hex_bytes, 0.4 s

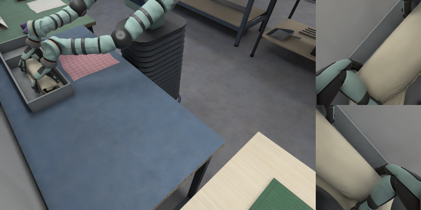R -641 655 826, 0 100 0, -76 0 -65, 80, tips 13 -5 105, 18 88 105, 3 88 105. L -525 655 689, 0 100 0, 76 0 65, 81, tips 13 11 103, 18 -84 105, 4 -84 105. Base. Camera 679, 0 75 66, 100 0 0

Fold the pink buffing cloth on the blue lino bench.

8197C74B17FE80178C46A80285D8147FF7AD8038087C580481C88E49E80080189C34C80376380E8008738047FF869800800800800
